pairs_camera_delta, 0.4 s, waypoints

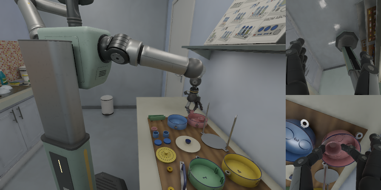R 371 119 989, 2 93 38, 89 -19 42, 32, tips 0 -26 145, 23 86 141, 0 24 146, -23 86 141. L -544 -362 1124, -2 94 35, 94 13 -31, 126, tips 0 76 145, 23 -74 147, 0 -74 147, -23 -74 147. Base. Camera 1367, 2 -94 -35

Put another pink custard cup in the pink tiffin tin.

R: position x=+28 y=+4 z=+7 rotation rx=-0.3 ry=+3.0 rz=+0.5 grip=-14 thumb thumb_x=+0 thumb_y=+5 thumb_z=-1 index index_x=+0 index_y=+0 index_z=-1 middle middle_x=+0 middle_y=-8 middle_z=-2 ring ring_x=+0 ring_y=+0 ring_z=+0 | L: position x=+0 y=+0 z=+0 | base forward=+0 left=+0 turn_left=+0.0
